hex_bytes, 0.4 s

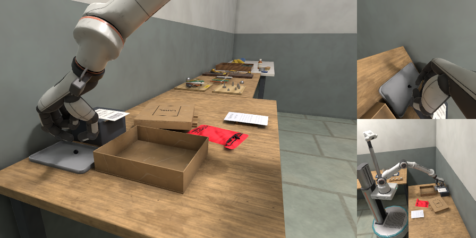R -257 245 537, 9 95 30, -99 5 14, 3, tips 24 49 154, 25 85 157, 9 61 105, -14 57 94, -31 55 85. Base. Camera 283, 0 33 95, 100 -1 0

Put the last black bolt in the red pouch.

7FC8438027589B96DDFB6800800800800800800800800800800800800800800800800800800
